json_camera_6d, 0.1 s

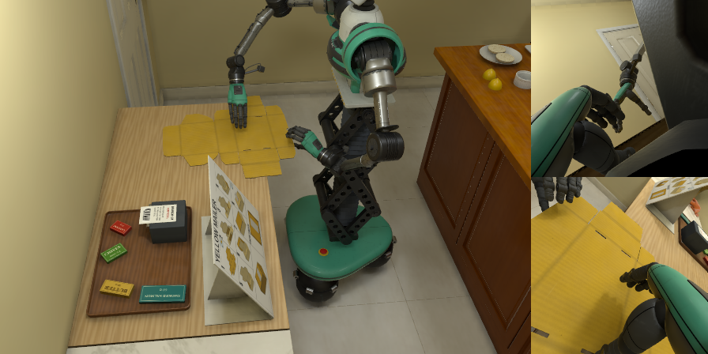R -95 -245 2087, -2 76 65, 12 65 -75, 96, tips 15 -12 123, 21 106 124, 4 106 125, -13 107 122, -28 104 102. L 113 -152 2032, -75 -9 65, 29 84 45, 42, tips 15 -20 124, 21 -76 126, 4 -77 125, -12 -79 122, -28 -80 109. Base. Camera 2126, 0 -75 -66
{"right": {"position": [-0.095, -0.245, 2.087], "rotation": [0.992, -0.067, 0.103, 0.122, 0.650, -0.750], "gripper": 0.096, "thumb": [0.015, -0.012, 0.123], "index": [0.021, 0.106, 0.124], "middle": [0.004, 0.106, 0.125], "ring": [-0.013, 0.107, 0.122], "little": [-0.028, 0.104, 0.102]}, "left": {"position": [0.113, -0.152, 2.032], "rotation": [0.590, -0.529, 0.610, 0.293, 0.844, 0.448], "gripper": 0.042, "thumb": [0.015, -0.020, 0.124], "index": [0.021, -0.076, 0.126], "middle": [0.004, -0.077, 0.125], "ring": [-0.012, -0.079, 0.122], "little": [-0.028, -0.080, 0.109]}, "base": [0.000, 0.000, 0.000]}

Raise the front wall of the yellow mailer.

{"right": {"position": [-0.092, -0.226, 2.099], "rotation": [0.988, -0.096, 0.118, 0.152, 0.656, -0.739], "gripper": 0.096, "thumb": [0.015, -0.013, 0.123], "index": [0.021, 0.106, 0.124], "middle": [0.004, 0.106, 0.125], "ring": [-0.013, 0.107, 0.122], "little": [-0.028, 0.104, 0.102]}, "left": {"position": [0.087, -0.159, 2.046], "rotation": [0.587, -0.528, 0.614, 0.297, 0.846, 0.443], "gripper": 0.046, "thumb": [0.015, -0.016, 0.125], "index": [0.021, -0.078, 0.126], "middle": [0.004, -0.077, 0.125], "ring": [-0.012, -0.079, 0.122], "little": [-0.028, -0.080, 0.109]}, "base": [0.000, 0.000, 0.000]}
